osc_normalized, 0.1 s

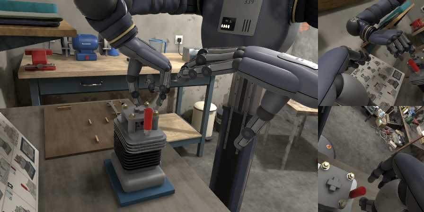R 529 11 1107, 0 2 -100, -81 58 1, 18, tips 15 24 124, 15 70 126, 6 43 74, -10 40 66, -22 39 60. L 594 196 1166, 3 -65 -76, -4 76 -65, 96, tips 15 12 123, 21 -106 124, 4 -107 125, -13 -107 121, -28 -103 103. Base. Camera 895 335 1286, -72 -58 -36, -65 76 7

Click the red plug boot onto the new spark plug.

[-0.027, -0.013, 0.064, 0.000, 0.000, 0.000, 0.54, 0.000, -0.011, 0.000, 0.000, 0.008, 0.000, 0.000, 0.000, 0.000, 0.000, 0.000, 0.000, 0.000, 0.000, 0.000, 0.000, 0.000, 0.000, 0.000, 0.000, 0.000, -1.00, 0.000, 0.000, 0.000, 0.000, 0.000, 0.000, 0.000, 0.000, 0.000, 0.000, 0.000, 0.000, 0.000, 0.000, 0.000, 0.000, 0.000, 0.000]
